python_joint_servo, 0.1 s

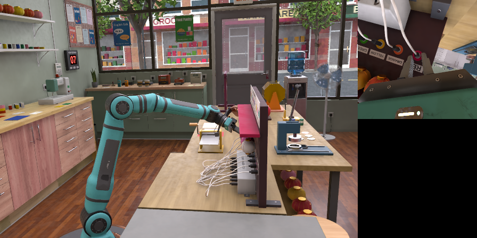R joints -40 12 94 114 -51 -125, 797 411 141, 85 -21 -48, -5 87 -48, 22. Camera 837 -1277 611, -23 95 -22, 97 23 -4
arm.servo_j([-0.698, 0.214, 1.640, 1.984, -0.888, -2.180])
arm.gripper.move(0.022)

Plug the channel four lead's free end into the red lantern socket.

arm.servo_j([-0.726, 0.165, 1.683, 1.985, -0.880, -2.182])
